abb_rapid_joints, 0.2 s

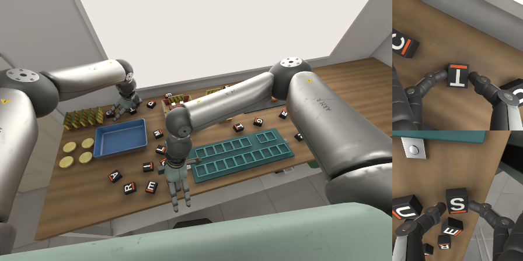R joints 86 11 -105 115 -65 -7 -5, 334 56 33, -11 19 -98, -96 -29 5, 34, tips 0 -28 145, 23 102 129, 0 24 146, -23 103 129. L joints 91 15 -122 53 -59 -5 -107, 753 257 31, 34 25 -91, 51 -86 -4, 34, tips 0 27 145, 23 -100 132, 0 -24 147, -23 -100 132. Torso joints 772. Base. Camera 129 -9 639, 58 -8 -81, -13 -99 0
T_ROB_R: MoveAbsJ [85.8,11.2,-105.2,115.2,-64.9,-7.2,-4.9], vmax, fine, tool0;
T_ROB_R: g_MoveTo 34.4;
T_ROB_R: Set_thumb [0.0,-27.7,144.7];
T_ROB_R: Set_index [23.0,102.4,129.3];
T_ROB_R: Set_middle [0.0,24.4,146.0];
T_ROB_R: Set_ring [-23.0,102.7,129.0];
T_ROB_L: MoveAbsJ [90.7,15.1,-122.1,52.8,-58.9,-5.2,-107.2], vmax, fine, tool0;
T_ROB_L: g_MoveTo 33.6;
T_ROB_L: Set_thumb [0.0,27.0,144.8];
T_ROB_L: Set_index [23.0,-99.8,131.7];
T_ROB_L: Set_middle [0.0,-24.3,146.8];
T_ROB_L: Set_ring [-23.0,-99.7,131.8];
Set_torso [771.8];
Set_base [0.0,0.0,0.0];

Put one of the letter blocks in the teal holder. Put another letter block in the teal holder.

T_ROB_R: MoveAbsJ [85.2,11.2,-105.7,114.7,-64.4,-7.9,-5.6], vmax, fine, tool0;
T_ROB_R: g_MoveTo 31.2;
T_ROB_R: Set_thumb [0.0,-26.7,144.7];
T_ROB_R: Set_index [23.0,102.5,128.6];
T_ROB_R: Set_middle [0.0,24.8,146.4];
T_ROB_R: Set_ring [-23.0,102.3,128.8];
T_ROB_L: MoveAbsJ [90.1,15.0,-122.3,52.2,-58.3,-5.4,-107.3], vmax, fine, tool0;
T_ROB_L: g_MoveTo 16.5;
T_ROB_L: Set_thumb [0.0,22.0,143.8];
T_ROB_L: Set_index [23.0,-102.5,129.1];
T_ROB_L: Set_middle [0.0,-15.8,144.3];
T_ROB_L: Set_ring [-23.0,-102.5,129.1];
